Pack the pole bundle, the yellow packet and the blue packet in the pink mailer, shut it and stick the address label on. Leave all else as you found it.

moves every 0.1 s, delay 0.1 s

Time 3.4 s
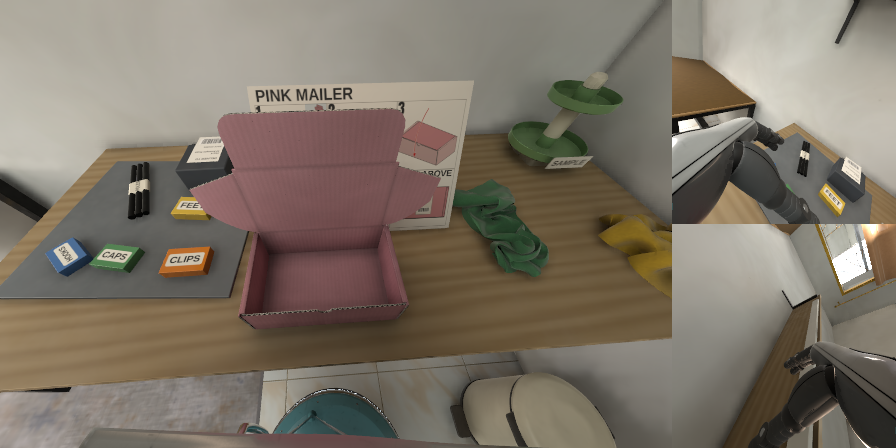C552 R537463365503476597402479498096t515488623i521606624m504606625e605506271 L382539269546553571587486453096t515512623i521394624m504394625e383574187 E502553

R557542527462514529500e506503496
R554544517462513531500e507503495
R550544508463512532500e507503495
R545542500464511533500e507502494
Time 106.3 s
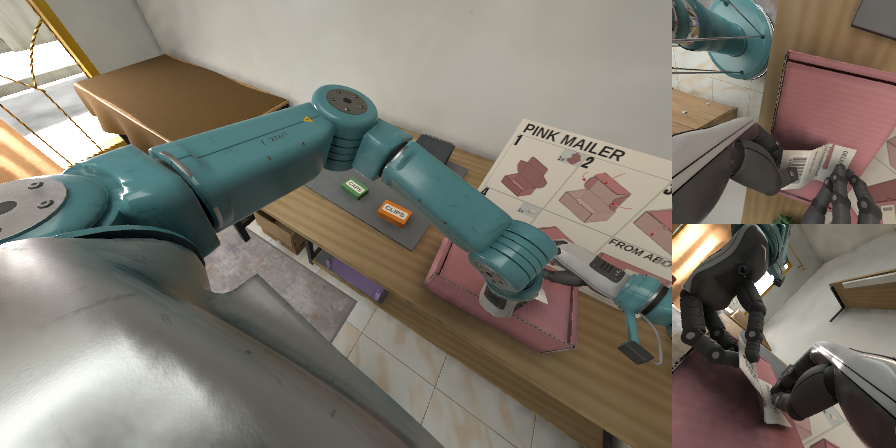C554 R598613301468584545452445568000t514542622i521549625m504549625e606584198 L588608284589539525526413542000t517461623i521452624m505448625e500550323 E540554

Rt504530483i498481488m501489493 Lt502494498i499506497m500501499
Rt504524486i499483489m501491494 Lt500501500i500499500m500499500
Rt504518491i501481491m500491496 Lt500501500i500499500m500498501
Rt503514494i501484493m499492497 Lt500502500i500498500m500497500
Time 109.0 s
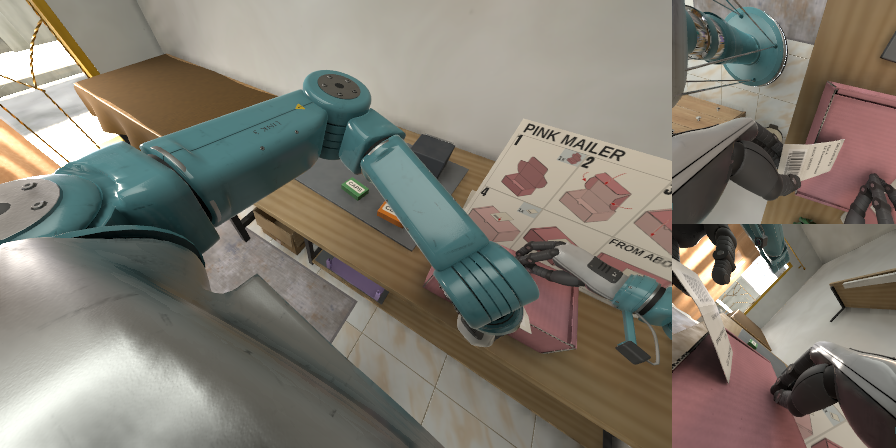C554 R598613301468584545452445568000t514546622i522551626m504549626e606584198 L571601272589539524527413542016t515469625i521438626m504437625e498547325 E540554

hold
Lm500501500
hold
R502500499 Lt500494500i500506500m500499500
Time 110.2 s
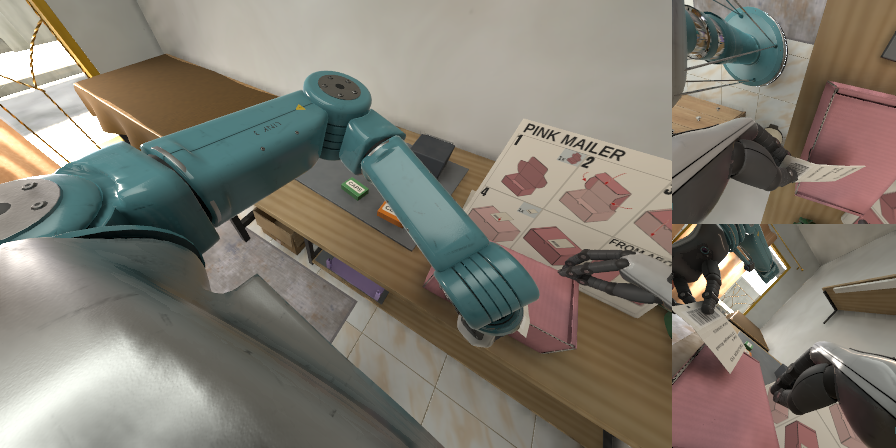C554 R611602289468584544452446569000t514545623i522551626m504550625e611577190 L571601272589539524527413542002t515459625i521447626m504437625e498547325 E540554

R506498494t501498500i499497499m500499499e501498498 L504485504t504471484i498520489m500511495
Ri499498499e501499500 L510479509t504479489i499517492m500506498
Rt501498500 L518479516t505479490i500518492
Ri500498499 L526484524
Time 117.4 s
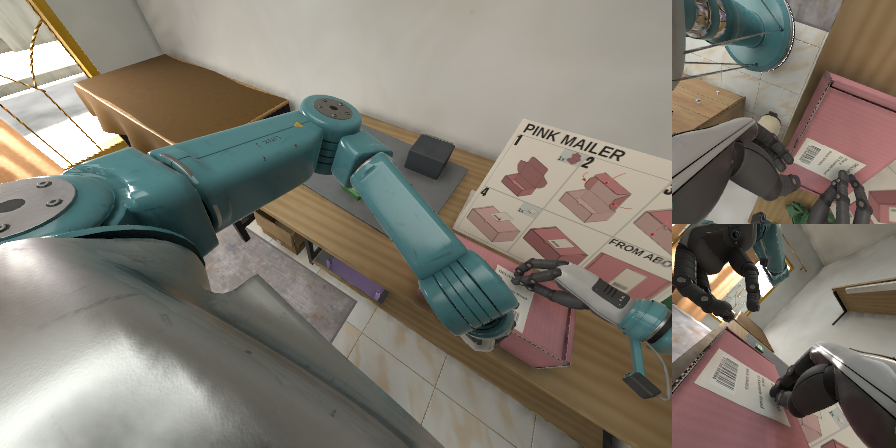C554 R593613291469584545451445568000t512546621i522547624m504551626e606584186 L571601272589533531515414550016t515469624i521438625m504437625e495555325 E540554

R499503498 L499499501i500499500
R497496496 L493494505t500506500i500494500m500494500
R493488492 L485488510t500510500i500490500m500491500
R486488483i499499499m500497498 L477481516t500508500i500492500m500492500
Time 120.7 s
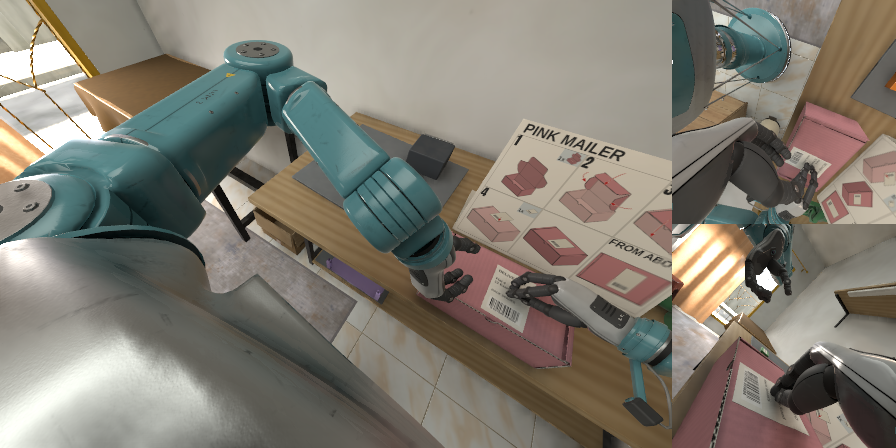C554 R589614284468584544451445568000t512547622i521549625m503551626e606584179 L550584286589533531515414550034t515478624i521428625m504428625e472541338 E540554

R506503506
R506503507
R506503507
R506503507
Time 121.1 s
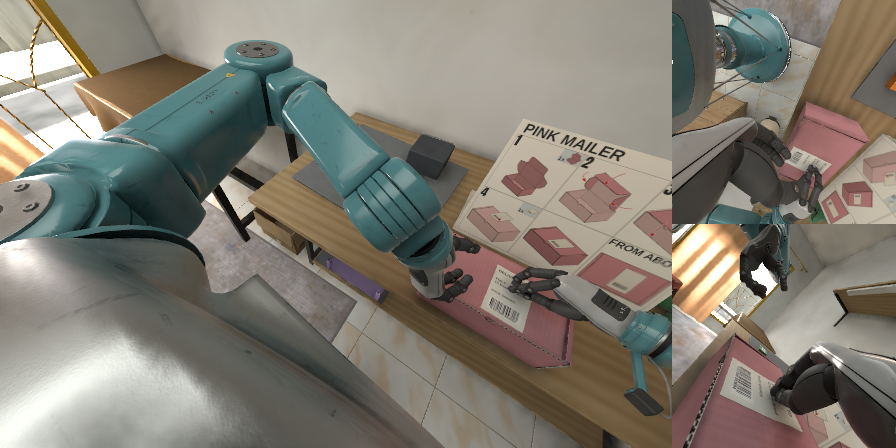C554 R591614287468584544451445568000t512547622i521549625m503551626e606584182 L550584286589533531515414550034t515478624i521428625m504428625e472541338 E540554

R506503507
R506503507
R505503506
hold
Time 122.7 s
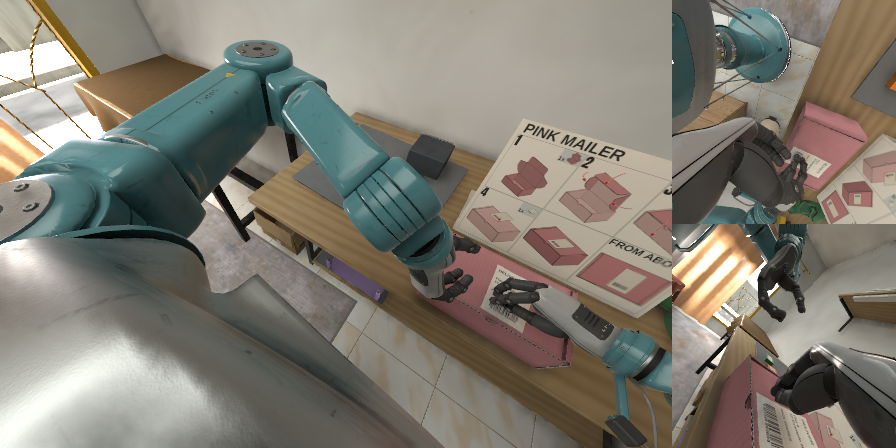C554 R576612279469584544451446568000t512547622i521549625m504552626e606581173 L550584286589533531515414550034t515478624i521428625m504428625e472541338 E540554

R500509500t503496501i501500500m500498499
R502505503
R504503506t502496501i500499500
R506503508t502499500i499494498m501495498e502500508
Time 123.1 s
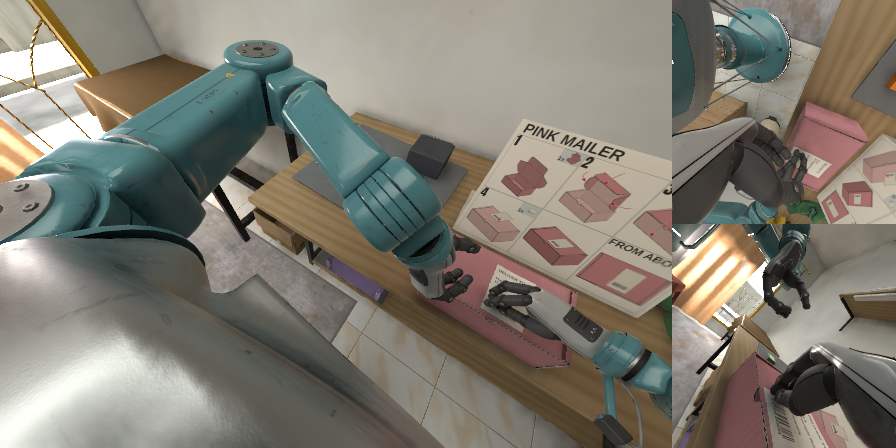C554 R576614280468584544451445568000t513547621i522550625m503552626e605583173 L550584286589533531514414550034t515478624i521428625m504428625e472541338 E540554

R507503509i499493498
R507503508
R507503508
R507503508t503501501i498495498
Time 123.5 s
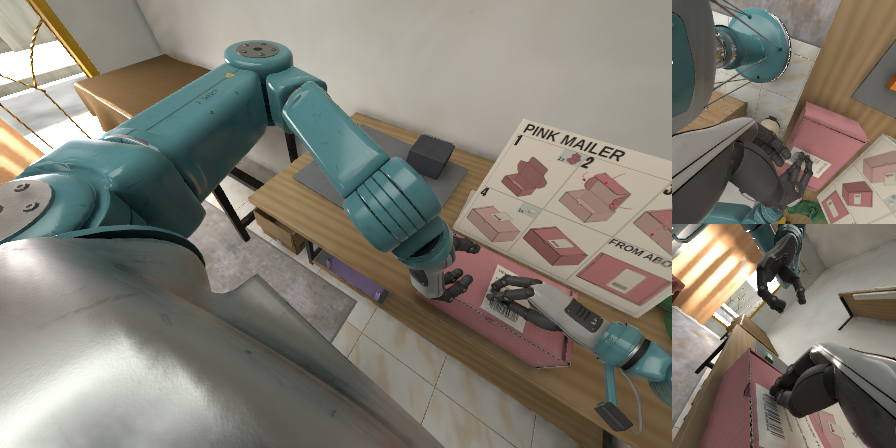C554 R579614283468584544451445568000t513546621i523548625m504551626e606583176 L550584286589533531514414550034t515478624i521428625m504428625e472541338 E540554

R508503509
R508503509
R507503508
R507503508
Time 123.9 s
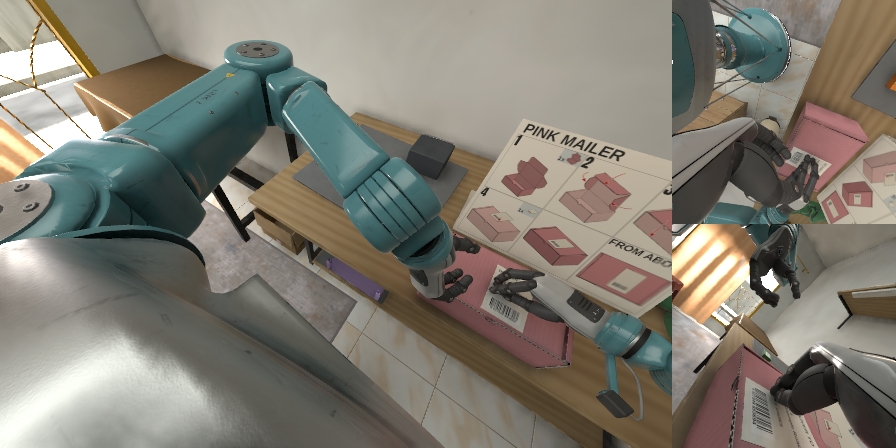C554 R581614286468584544451445568000t513547622i522549625m504551626e606584179 L550584286589533531515414550034t515478624i521428625m504428625e472541338 E540554

R507503509
R507503509
R507503508i499496498m501497498
R508503508i499493497m501495498
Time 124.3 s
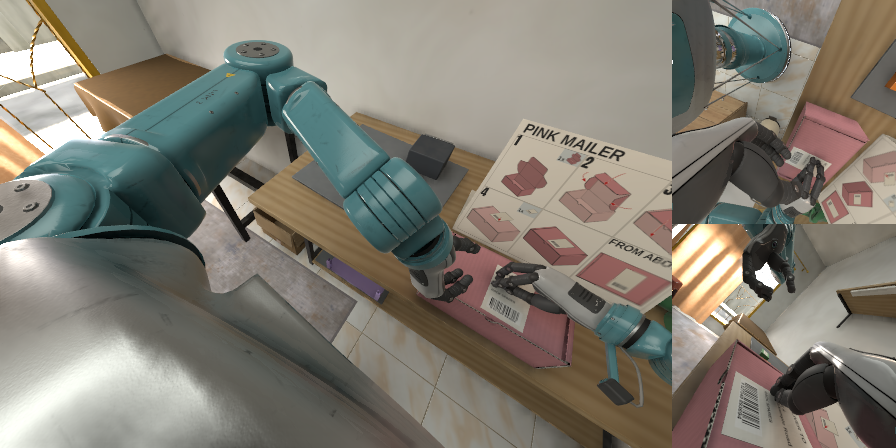C554 R583614289468584544451445568000t513547622i522549625m504551626e606585183 L550584286589533531515414550034t515478624i521428625m504428625e472541338 E540554

R507503508
R507503508
R507503508
R507503509
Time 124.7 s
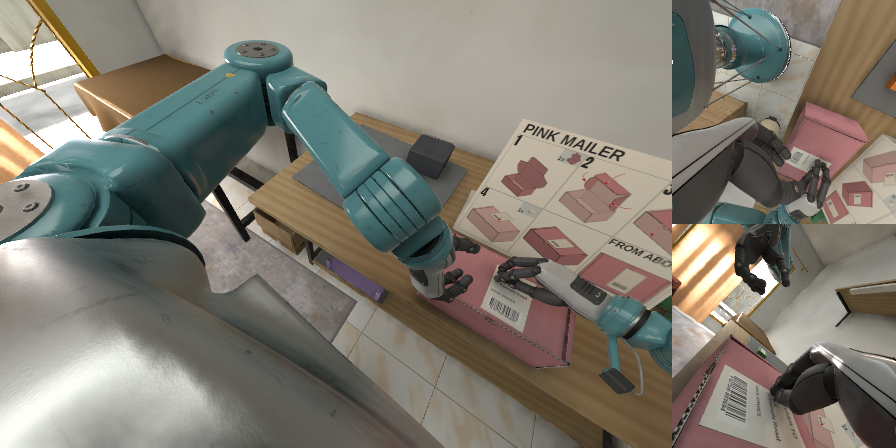C554 R586614293468584544451445568000t513547622i522549625m504552627e606585186 L550584286589533531514414550034t515478624i521428625m504428625e472541338 E540554

R507503508
R505503505
R502501502
R499494497
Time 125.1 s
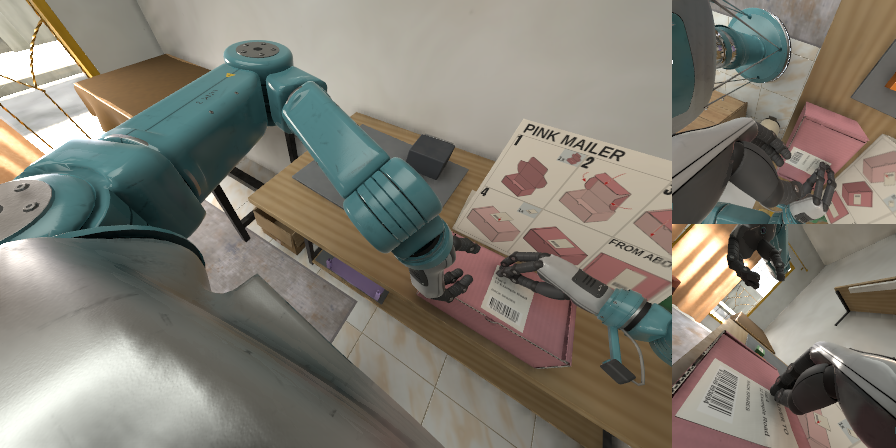C554 R588614295468584544451445568000t513547622i522549625m504551627e606585189 L550584286589533531515414550034t515478624i521428625m504428625e472541338 E540554

R498487489
R498487474t503502500i499497499m500497498e506489472
R498494461t503503499i498496498m500497497e504488460
R499499456t503504499m500496497e500488456
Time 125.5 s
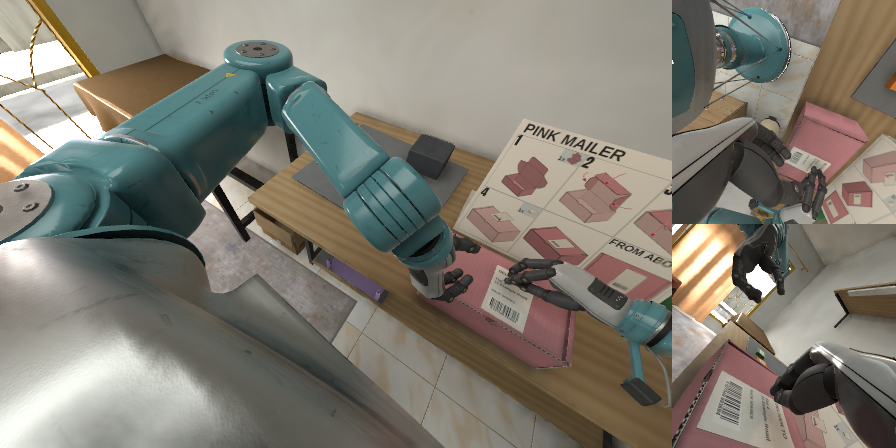C554 R587609287469584544451446568000t513546623i522549625m504551626e607582183 L550584286589533531515414550034t515478624i521428625m504428625e472541338 E540554

R499502459t503505498i499494497e497488460
R499507472t504506498i499493497m500495497
R499513486t504506498i499492497m500494497
R499514495t503499500i499497499m500497498
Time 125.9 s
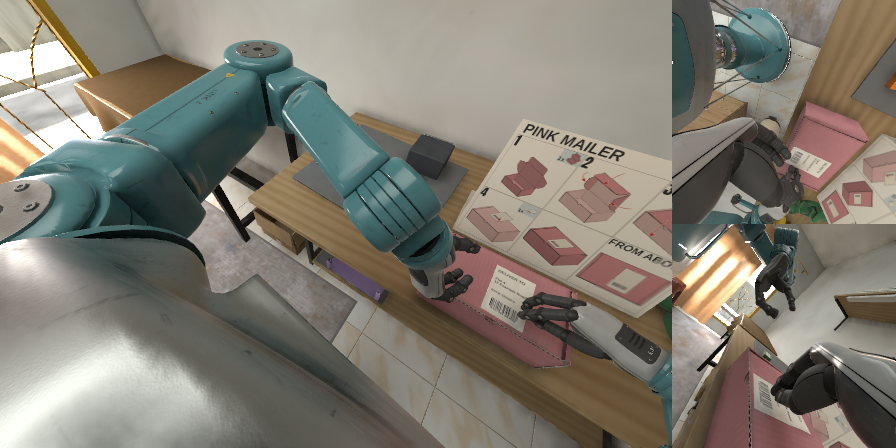C554 R587611272469584544451446568000t512547622i521549625m504552626e607578167 L550584286589533531515414550034t515478624i521428625m504428625e472541338 E540554

R500510499t503496501i500499500m501498499
R502505503i501499500m501498499
R505503506t502496501i501499500m500498499
R506502508
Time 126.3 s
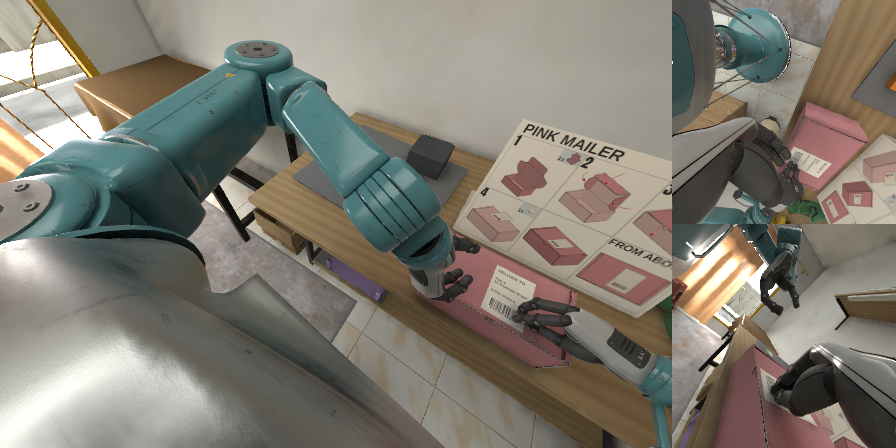C554 R587614272468584544451445568000t513546622i522551626m504552626e606580167 L550584286589533531514414550034t515478624i521428625m504428625e472541338 E540554

R507502509t502508496i499491496m500494497
R507502508t503512494i498488494m501493496
R506502508t503510496i498488495m501492497
R506502508t503504499i498493497m501494498
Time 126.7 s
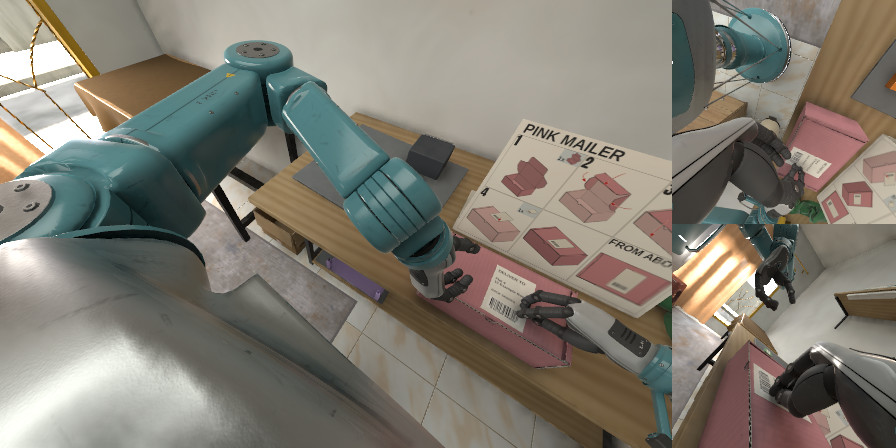C554 R590614276468584544451445568000t513547621i523546624m503551625e606581170 L550584286589533531515414550034t515478624i521428625m504428625e472541338 E540554

R506502508t502499501i497498499m501496499
R507502508t502499501
R507502508t503501501i497498499
R506502508t503501501
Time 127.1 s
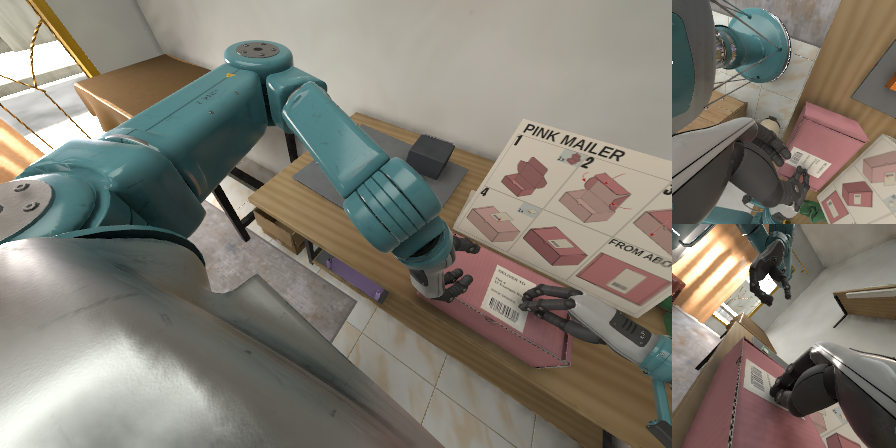C554 R592614279468584544451445568000t513546622i522547624m504550626e606582174 L550584286589533531515414550034t515478624i521428625m504428625e472541338 E540554

R506502508
R506502508i499495498
R506502509
R507503508
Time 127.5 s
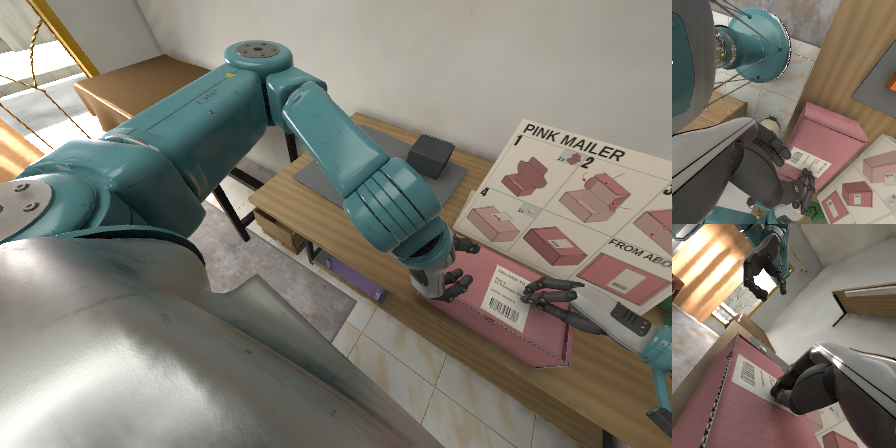C554 R595614282468584544451445568000t512546622i521548625m504551626e606583177 L550584286589533531515414550034t515478624i521428625m504428625e472541338 E540554

R507503508
R507502508
R506502508
R506502508
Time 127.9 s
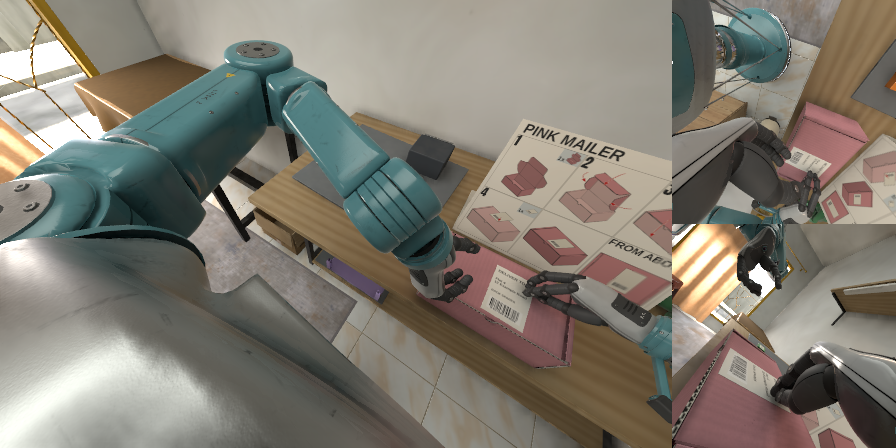C554 R597614285468584544451445568000t512547622i521548625m504551626e607583181 L550584286589533531515414550034t515478624i521428625m504428625e472541338 E540554

R506502508
R504502505
hold
R501502501
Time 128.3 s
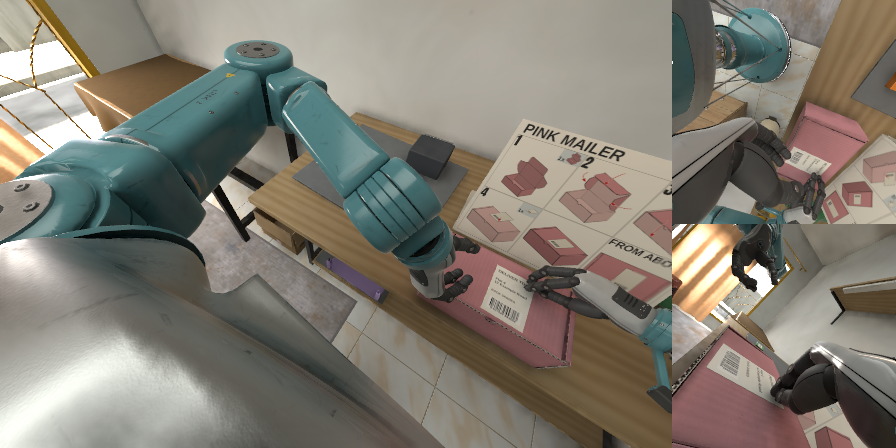C554 R599614287468584544451445568000t512547622i521548625m504551626e607584184 L550584286589533531515414550034t515478624i521428625m504428625e472541338 E540554

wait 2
R501492499e505494497
R502481495e508488492
R506471483t503495501i500501500m500501499
R510468471t503485502i501512502m500513501
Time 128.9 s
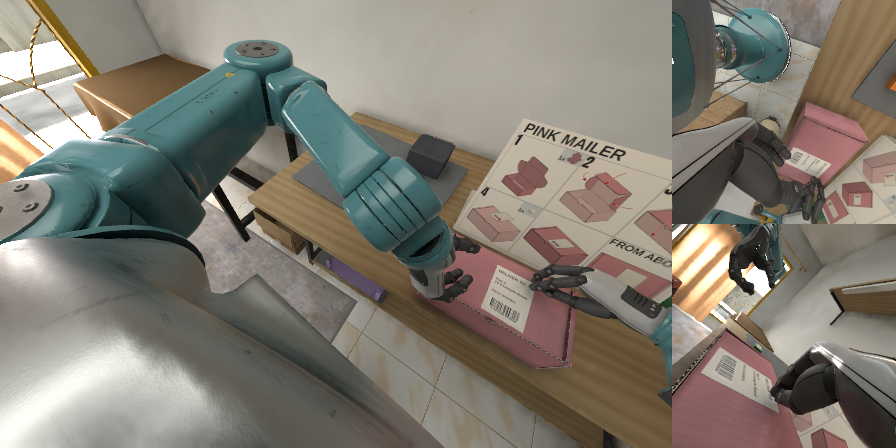C554 R599610286468584544451446568000t512546622i521548625m504551626e608581183 L550584286589533531515414550034t515478624i521428625m504428625e472541338 E540554

R512469464t503479502i500520501m500516499
R513471462t503481502i500517501
R513472462i499512500m500508499
R513473462
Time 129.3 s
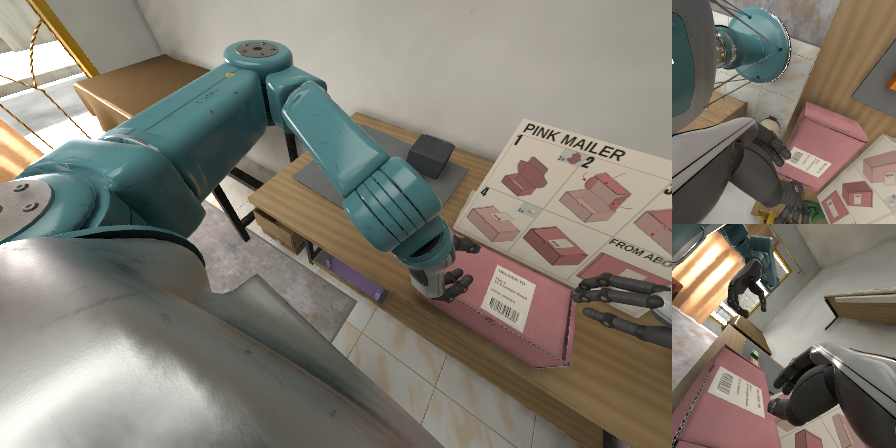C554 R604596272469584544451446568021t515528624i521564626m504566626e611572169 L550584286589533531515414550034t515478624i521428625m504428625e472541338 E540554

R511476468
R509482475
R505490486e500486489
hold
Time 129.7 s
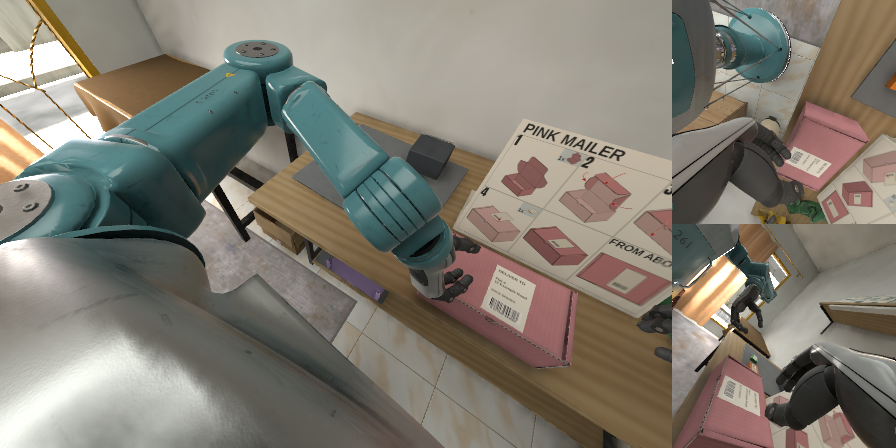C554 R609586258469584544451446568030t515525624i521570626m504569626e610563158 L550584286589533531515414550034t515478624i521428625m504428625e472541338 E540554

hold
hold
hold
hold
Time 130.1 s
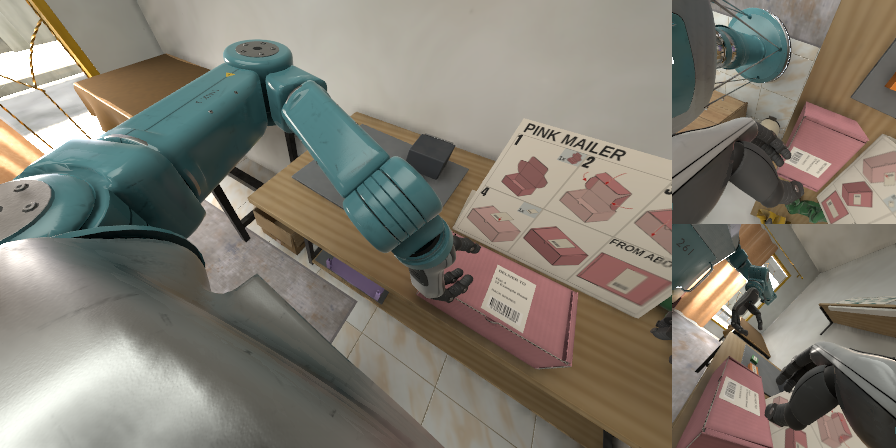C554 R609585257468584544451446568030t515524624i521570626m504570626e610561157 L550584286589533531515414550034t515478624i521428625m504428625e472541338 E540554

hold
hold
hold
hold
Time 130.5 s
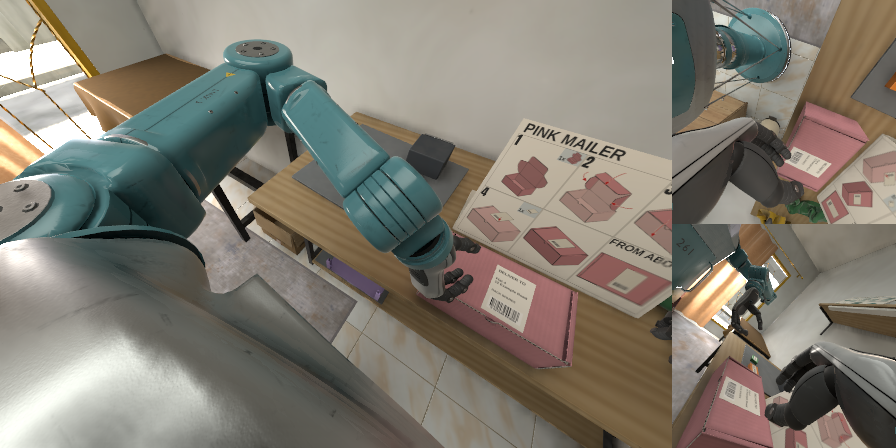C554 R609585257468584544451446568030t515524624i521570626m504570626e610561157 L550584286589533531515414550034t515478624i521428625m504428625e472541338 E540554

hold
hold
hold
hold
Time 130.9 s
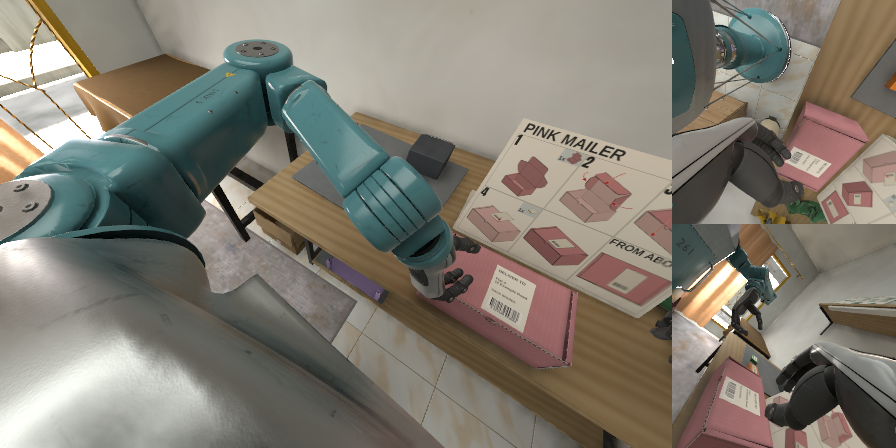C554 R609585257468584544451446568030t515524624i521570626m504570626e610561157 L550584286589533531515414550034t515478624i521428625m504428625e472541338 E540554

done
